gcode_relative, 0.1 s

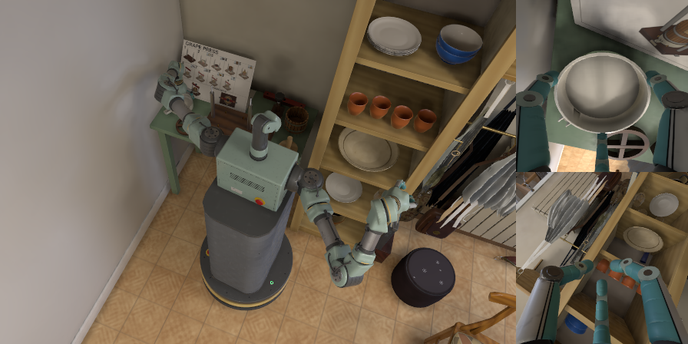R 86 -539 511, 78 -27 -56, 26 96 -11, 30, tips 0 -23 147, 20 11 147, -20 11 147. L 439 656 36, 0 1 -100, 83 -56 0, 132, tips 0 75 147, 64 -36 147, -64 -36 147. Base. Camera -810 -315 1713, 51 19 -84, 43 -90 6

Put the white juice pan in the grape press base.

T1 G91 G1 X0.2 Y0.3 Z0.1 A0.0 B0.0 C0.0 S30.2
T2 G91 G1 X0.0 Y0.1 Z10.5 A0.0 B0.0 C0.0 S116.7
